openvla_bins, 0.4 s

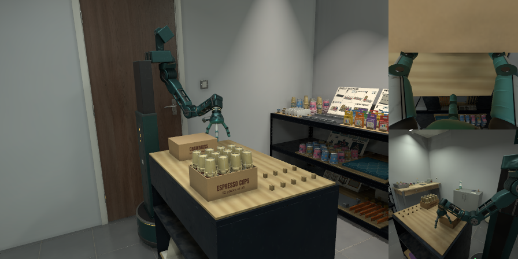R 149 48 1778, 5 97 22, 12 -22 97, 148, tips 0 -84 152, 73 42 153, -73 42 153. Base. Camera 534, -5 -97 -22

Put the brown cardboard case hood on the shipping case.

90 133 112 128 128 128 255 128 128 128 128 128 128 128 128 128 128 128 128
